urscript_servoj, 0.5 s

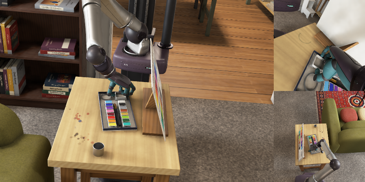R joints 53 48 56 98 -4 64 -108, 457 -6 9, 1 0 -100, -29 96 0, 30, tips 15 16 108, 16 78 108, 6 44 66, -10 42 57, -22 41 52. Torso joints 545. Base. Camera 1713 166 818, -85 -7 -52, -13 99 9
servoj([0.9276, 0.8353, 0.9747, 1.7167, -0.0662, 1.1222, -1.8884])
rq_move(175)
set_thumb([0.015, 0.016, 0.108])
set_index([0.016, 0.078, 0.108])
set_middle([0.006, 0.044, 0.066])
set_ring([-0.010, 0.042, 0.057])
set_little([-0.022, 0.041, 0.052])
set_torso([0.545])
set_base([0.000, 0.000, 0.0000])

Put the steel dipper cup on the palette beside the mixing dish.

servoj([0.9317, 0.8217, 0.9844, 1.7107, -0.0576, 1.1385, -1.8837])
rq_move(176)
set_thumb([0.016, 0.016, 0.107])
set_index([0.016, 0.077, 0.108])
set_middle([0.006, 0.043, 0.074])
set_ring([-0.010, 0.039, 0.064])
set_little([-0.021, 0.039, 0.059])
